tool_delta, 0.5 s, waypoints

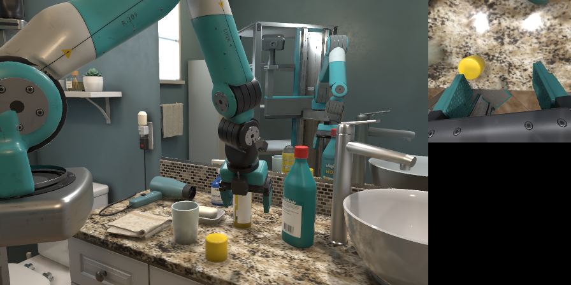R 77 257 725, 14 92 36, 93 0 -36, 84. Camera 415, 0 16 99, 100 0 0

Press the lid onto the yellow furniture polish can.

R455422568499506502500
